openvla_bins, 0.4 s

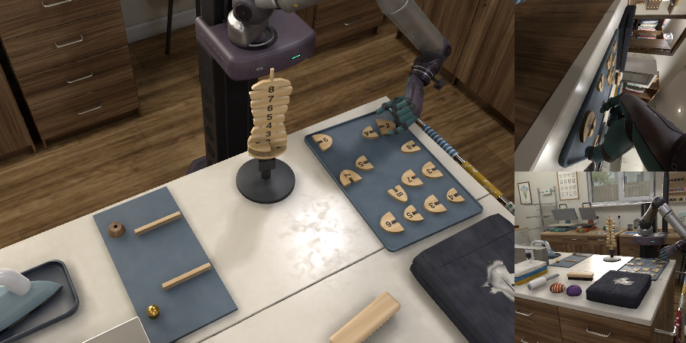R 353 -137 1504, -80 50 32, 21 74 -64, 47, tips 15 4 124, 15 89 126, 6 44 74, -10 40 66, -21 39 59. Base. Camera 1950, 1 -66 -75

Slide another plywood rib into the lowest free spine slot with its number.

127 135 138 128 128 128 125 128 128 128 128 128 128 128 128 128 128 128 128 128 128 128 128 128 128
